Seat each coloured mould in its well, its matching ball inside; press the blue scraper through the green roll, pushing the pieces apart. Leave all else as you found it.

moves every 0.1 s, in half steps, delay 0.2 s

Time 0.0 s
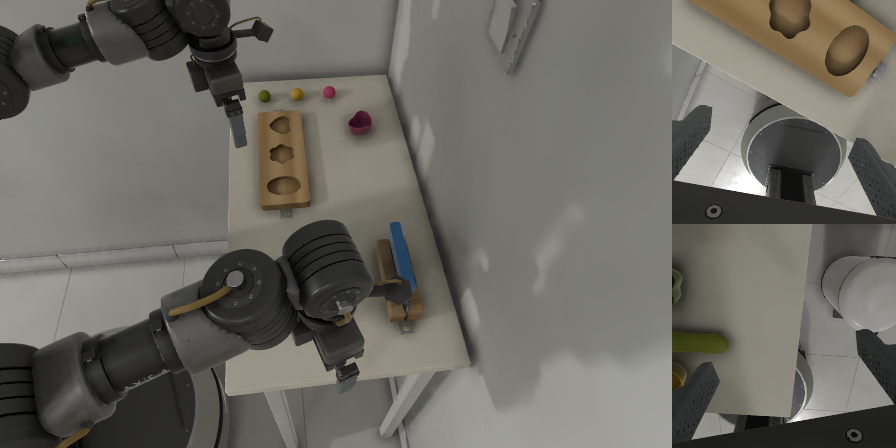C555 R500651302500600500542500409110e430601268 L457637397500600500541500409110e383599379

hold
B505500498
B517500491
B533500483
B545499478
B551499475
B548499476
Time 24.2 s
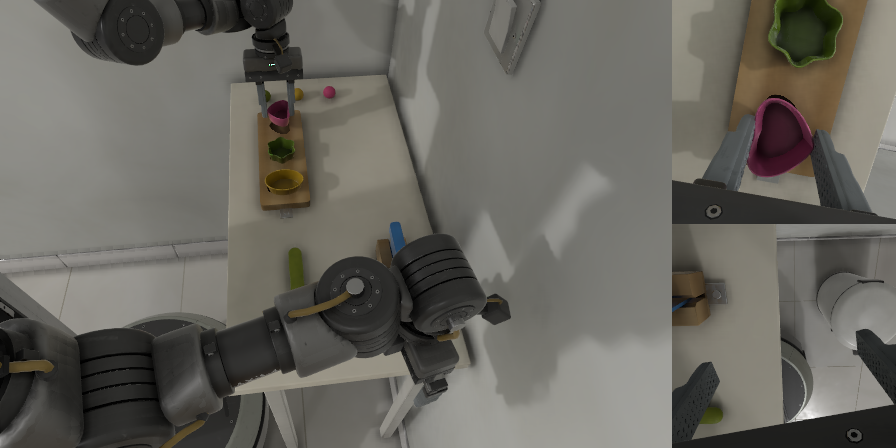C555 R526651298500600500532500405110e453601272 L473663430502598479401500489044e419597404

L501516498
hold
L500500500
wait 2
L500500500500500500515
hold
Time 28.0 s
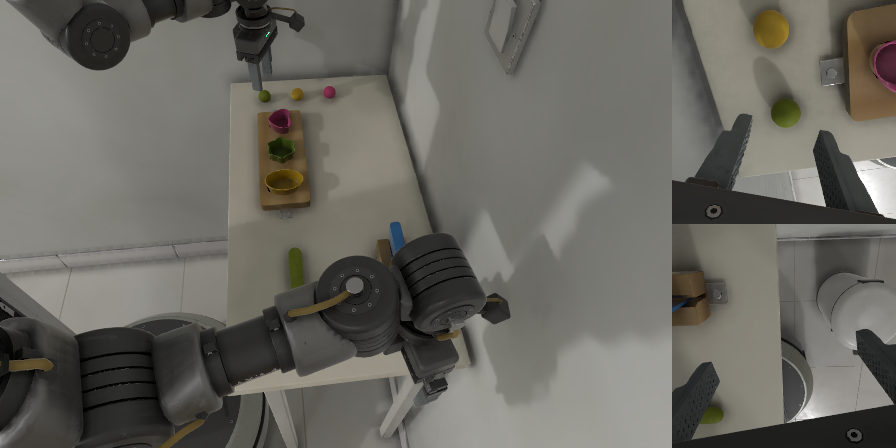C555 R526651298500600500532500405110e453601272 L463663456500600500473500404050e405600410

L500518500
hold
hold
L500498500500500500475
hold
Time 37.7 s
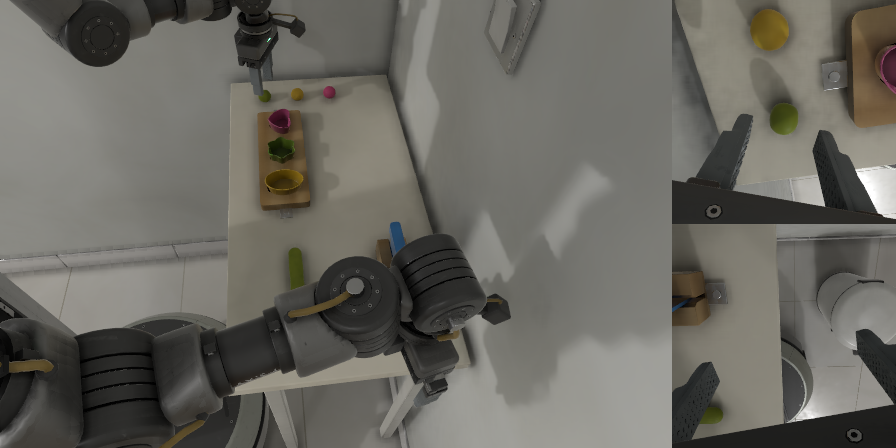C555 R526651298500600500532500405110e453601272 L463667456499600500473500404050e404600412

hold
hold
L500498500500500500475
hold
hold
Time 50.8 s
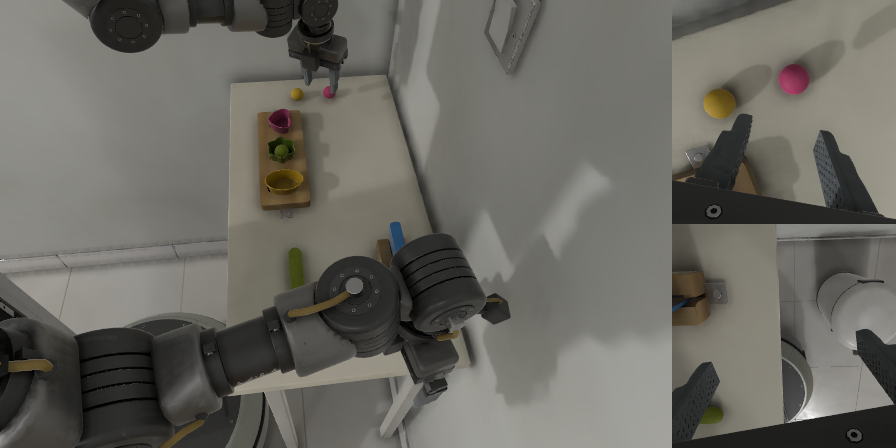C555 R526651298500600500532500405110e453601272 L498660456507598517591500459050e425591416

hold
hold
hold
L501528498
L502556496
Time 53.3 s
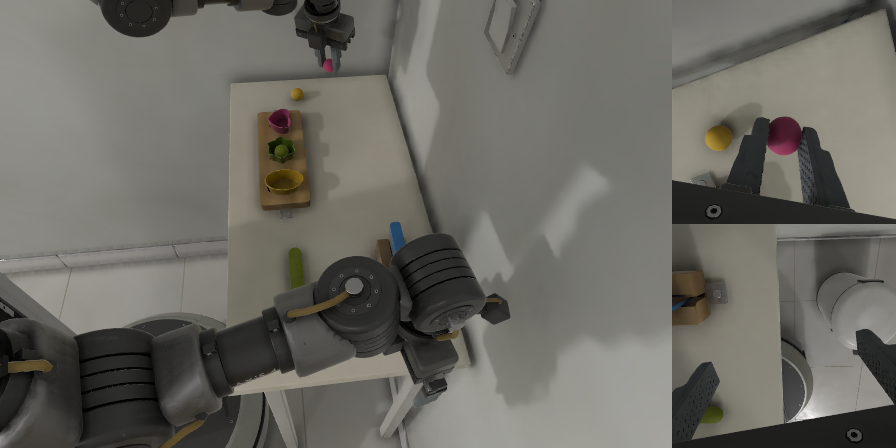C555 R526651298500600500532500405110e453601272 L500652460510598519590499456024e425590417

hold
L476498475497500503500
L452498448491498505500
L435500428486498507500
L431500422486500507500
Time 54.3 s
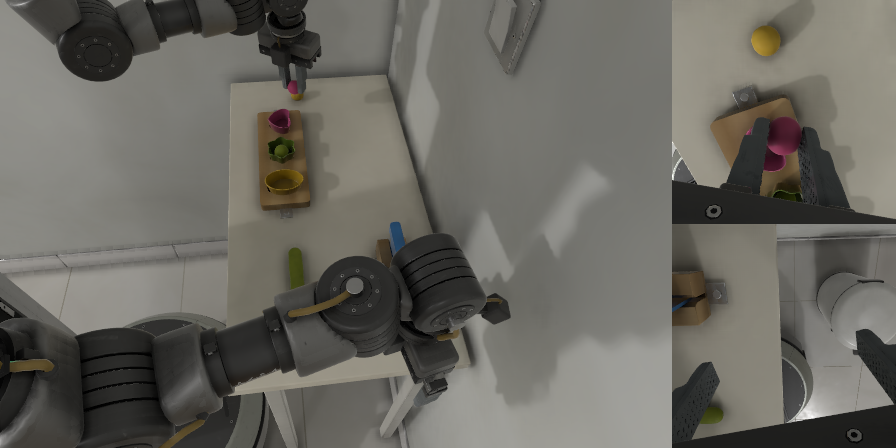C555 R526651298500600500532500405110e453601272 L478653436502600504590500457024e407602400

L482546480497500503500
L495550496
L500542500
L500524500
hold
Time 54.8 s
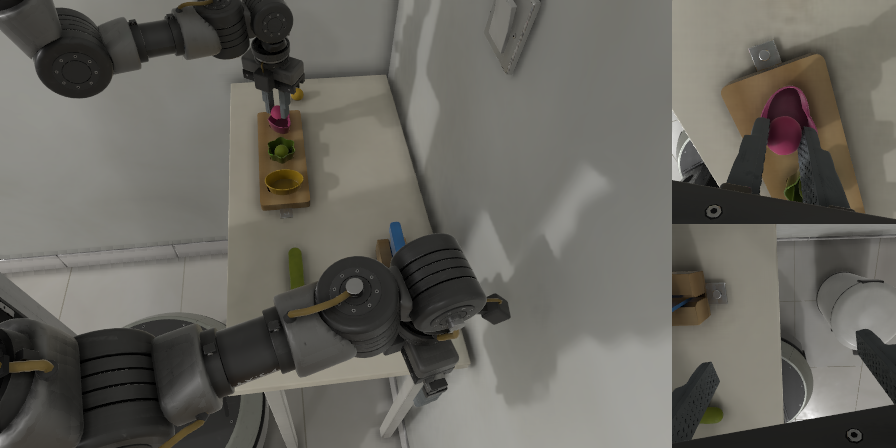C555 R526651298500600500532500405110e453601272 L473663431500600501590500457024e404603396

hold
hold
hold
L500500500500500500507
hold
hold
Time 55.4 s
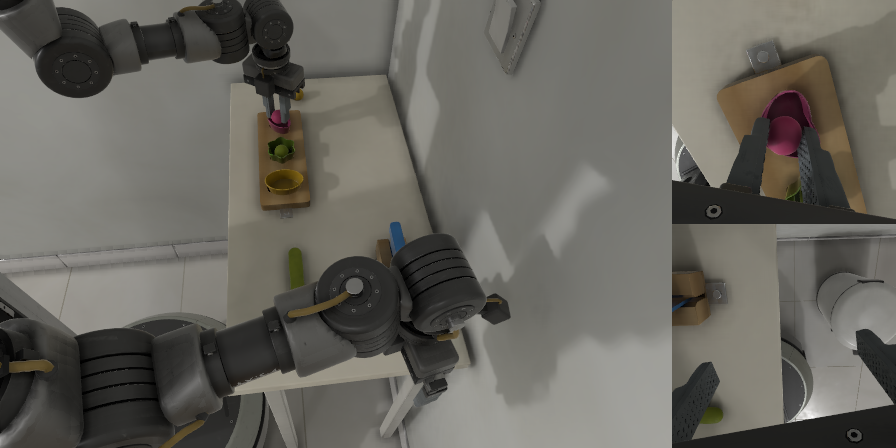C555 R526651298500600500532500405110e453601272 L473664431500600501590500457024e404603396

hold
L503490508
L507476520
L514472545
L519482569497500501500
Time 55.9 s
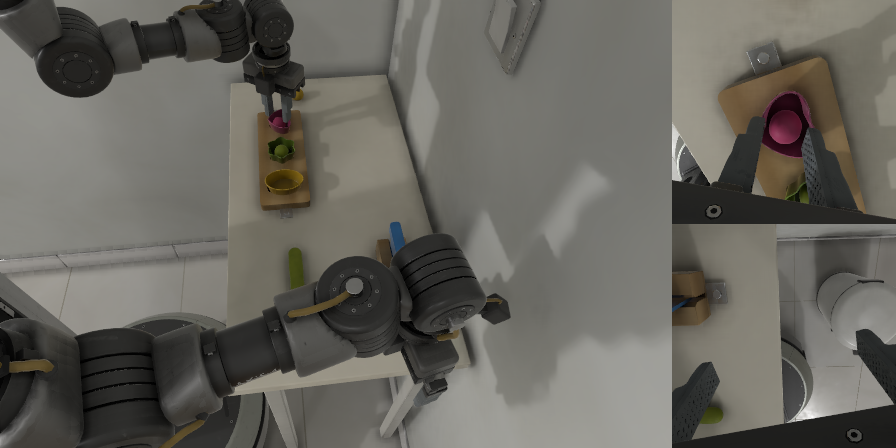C555 R526651298500600500532500405110e453601272 L474662432500600501590500457031e404603397

L526494584497500501515
L528500589
L526502584500500500518
L519504570
L513506547
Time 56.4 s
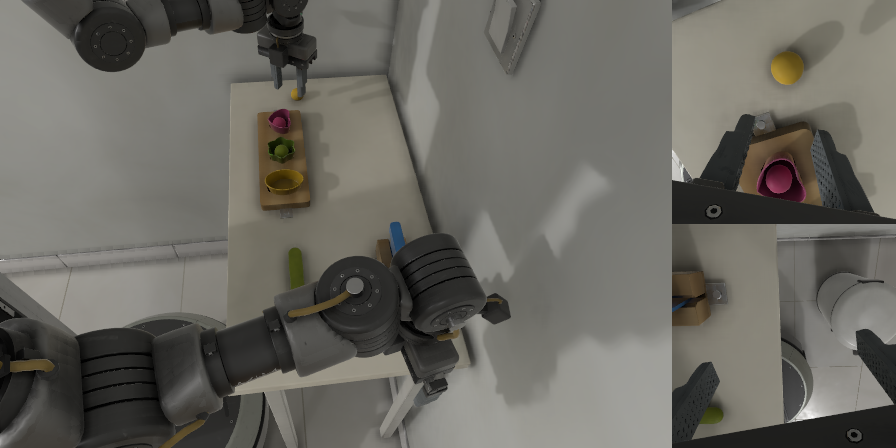C555 R526651298500600500532500405110e453601272 L480660452499600499590500457050e416597408

L506502522
L502500505
hold
hold
L498530499501502498500
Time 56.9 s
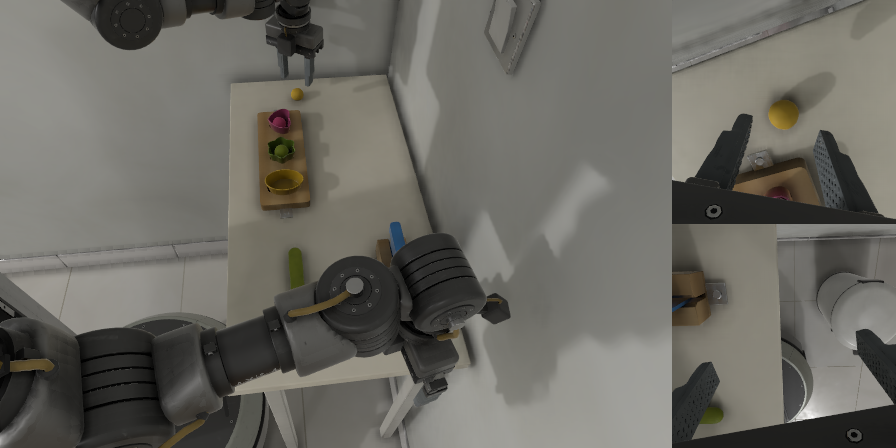C555 R526651298500600500532500405110e453601272 L481661458499600499590500457050e420594413

L499556497
L499556497
L500536500
L499518502
hold
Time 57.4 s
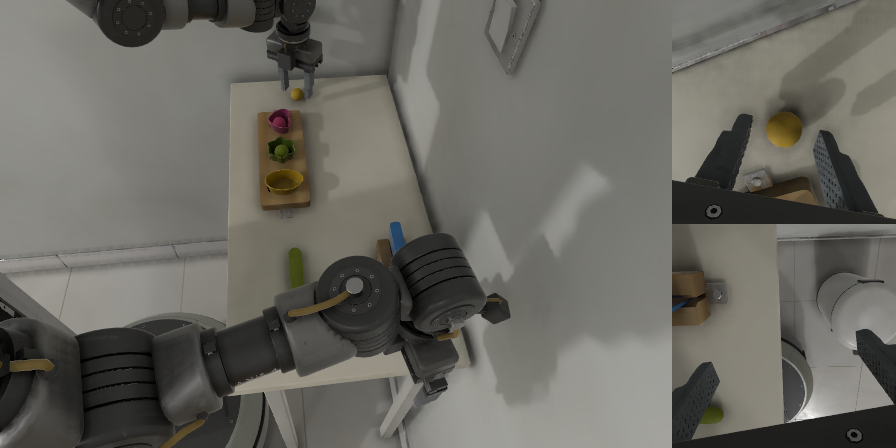C555 R526651299500600500532500405110e453601272 L481670458500600499590500456050e421593414

L498500499
L498500499502500501474
hold
L500500500500500500500
hold
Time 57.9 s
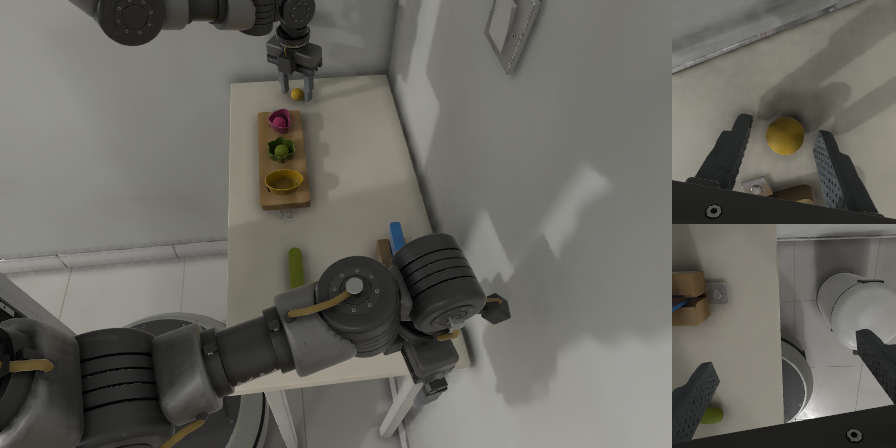C555 R526651298500600500532500405110e453601272 L481671458500600500590500456042e421593415

hold
hold
L500494500
L500464500
L500430500
L500408500
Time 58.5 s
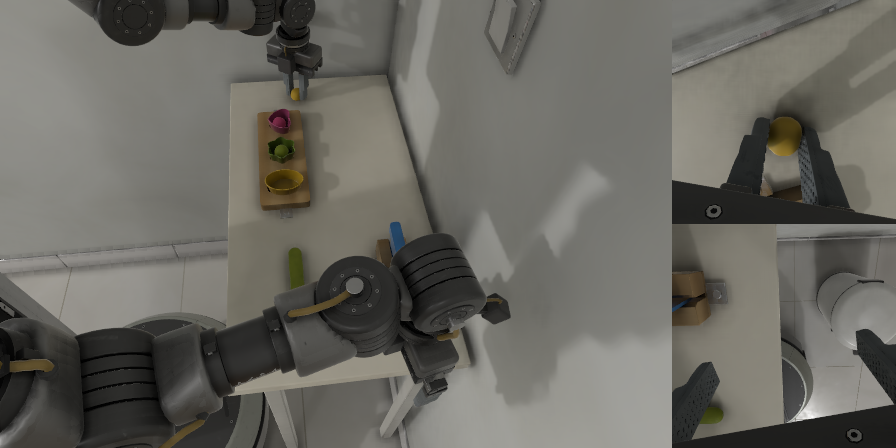C555 R526651298500600500532500405110e453601272 L481670458500600500590500456024e420594414

L500412500
L501442498
hold
hold
hold
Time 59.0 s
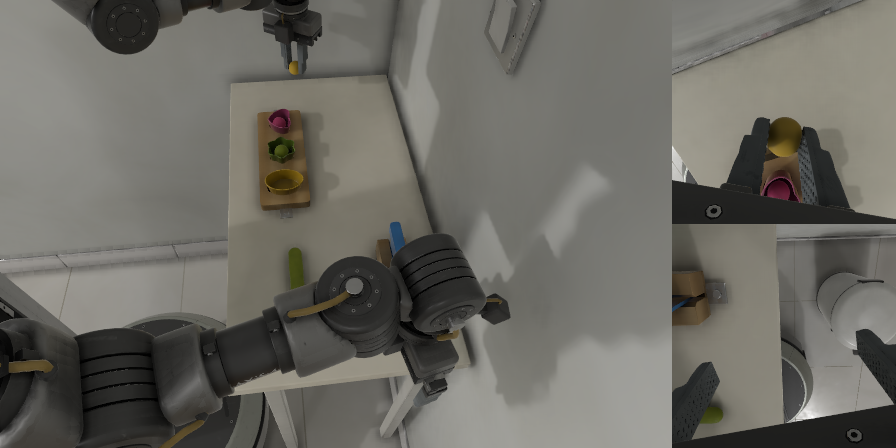C555 R526651298500600500532500405110e453601272 L481652458500600500590500456024e419595412

hold
L499502456500490500500
L497504412500480500500
L496506384500474500500
L495506381500472500500
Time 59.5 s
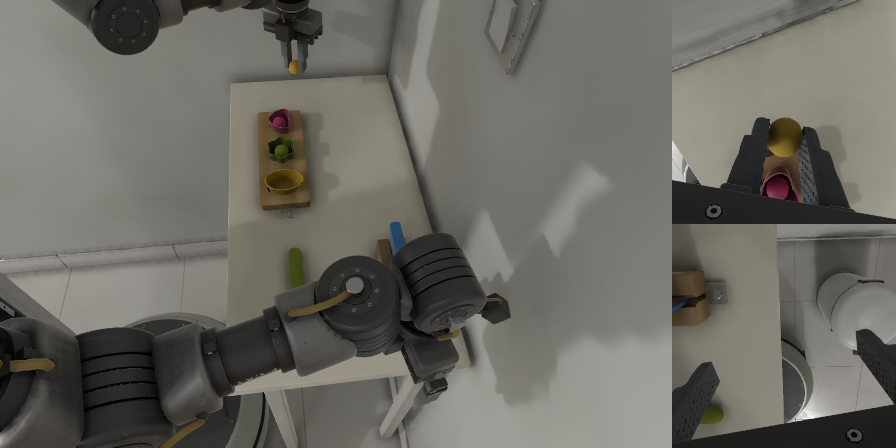C555 R526651299500600500532500405110e453601272 L481653453500600500592500460024e416597407

L494508378500472500500
L495508381500472500500
L496508379500472500500
L496508379498472499500
L495508381498472499500
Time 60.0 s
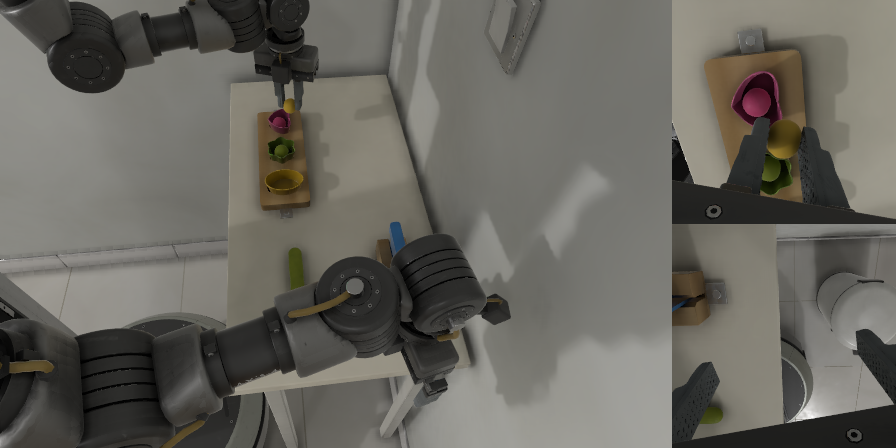C555 R526651298500600500532500405110e453601272 L480654423500600501599500484024e406603394

L496508384498472499500
L495514390499474502500
L496522405499478502500
L498534441500486500500
L499544476
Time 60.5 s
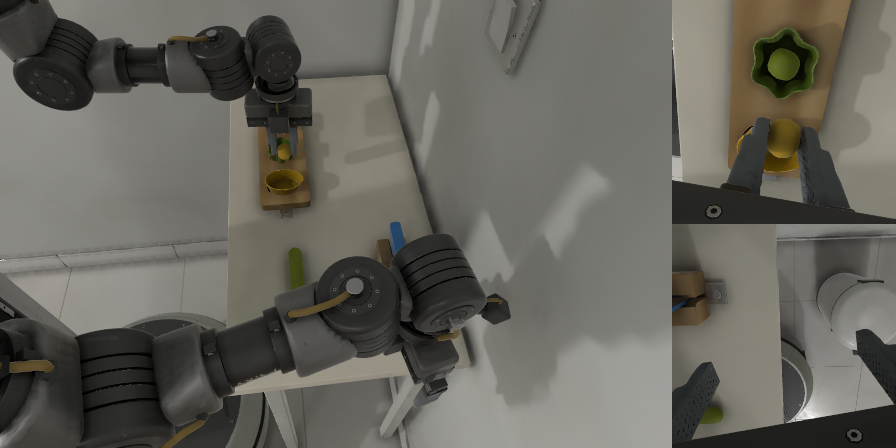C555 R526651298500600500532500405110e453601272 L479657394500600501600500508024e402604389

L499546497498500499500
L499542502
L500526500
hold
hold
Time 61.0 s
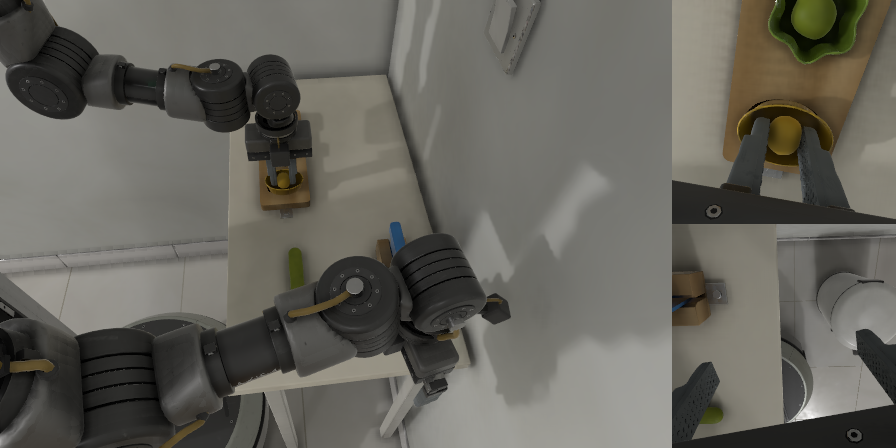C555 R526651298500600500532500405110e453601272 L478668388500600500599500512024e402604384

hold
L499500502500500500507
hold
L500500500
hold
R493498512502504496484 L500482500
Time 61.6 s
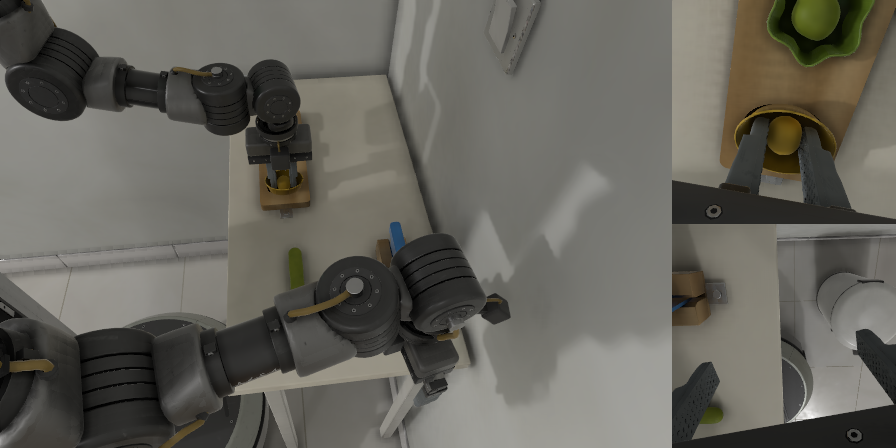C555 R526651298500600500532500405110e453601272 L478668389500600500599500512031e402604384

R482492534503512488500 L498452504
R474488552504522484466 L495436513
R473486560505530483500 L489442521
R478488560502536484460 L486456529500500500540e485500515
R482490555501540487460 L485464531500500500540e487500510
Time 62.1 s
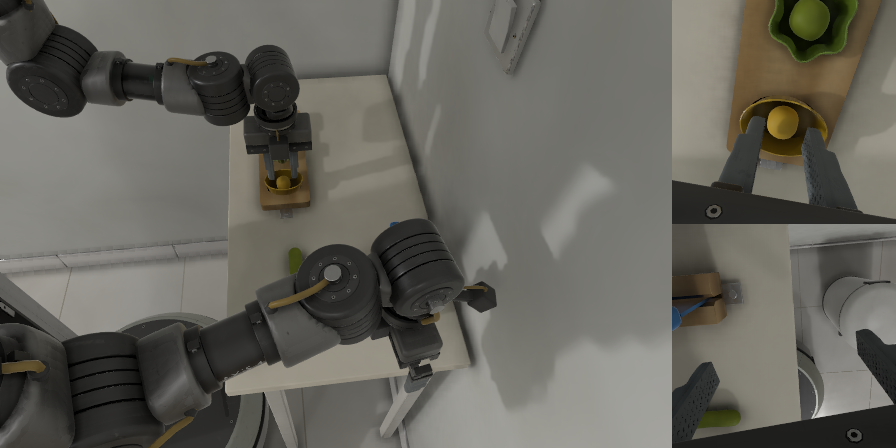C555 R523649306508600501522500402110e449602270 L478659390500600500599500512031e400604388

R491490548502540490460 L486468533499500502540e489500511
R496492542502540494466 L486466533499500502540e492502514
R498492536501540498475 L486468533500500500540e492502514
R500492532500540500500 L484468533502500501540e492500514
R503492529500540500500 L488476525502500501532
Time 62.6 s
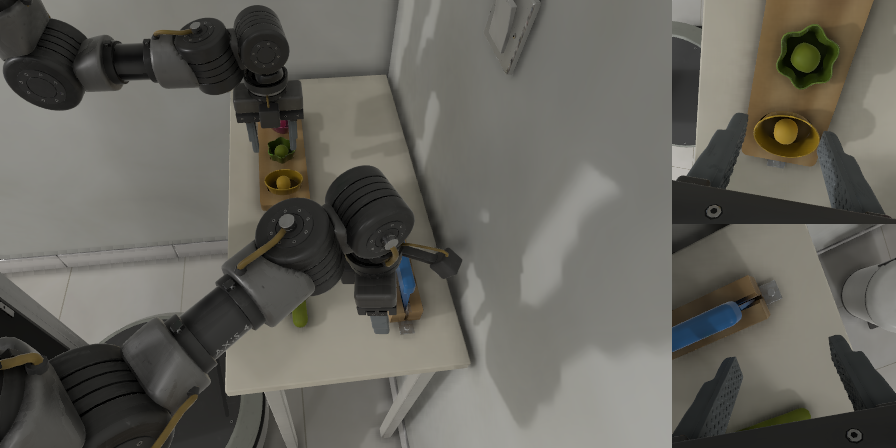C555 R519647318517599498487500401056e455601269 L474650398500600500599500512071e397604391

R506494526502540501500 L495486513
R507494525503540503496
R508494523502542505500 L500500500
R509494519502540505500
R511496520503540503500
